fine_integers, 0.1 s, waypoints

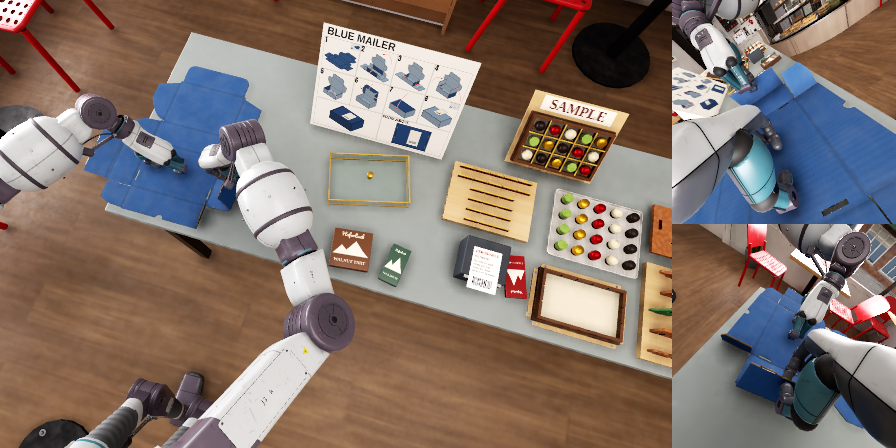R 735 -20 867, -2 -16 -99, 8 98 -16, 0, tips 24 46 133, 28 64 135, 9 56 79. L 736 188 801, 0 -2 -100, -1 100 -2, 24, tips 24 -27 133, 25 -89 134, 9 -55 91. Base. Camera 377 -411 1936, 29 6 -96, 29 -96 2
73508,-1987,86724,-1342,-31130,2466,0,2408,4622,13266,2804,6416,13544,883,5598,7854,73552,18756,80144,179,-31404,356,2399,2419,-2725,13275,2532,-8869,13435,868,-5458,9116,0,0,0

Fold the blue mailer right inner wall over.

73566,-429,85911,-970,-30982,3580,0,2626,5895,12528,3082,5092,12694,886,5603,7847,73481,18624,79336,170,-31385,357,2433,2428,-2683,13338,2534,-8920,13514,870,-5460,9128,-3,14,2
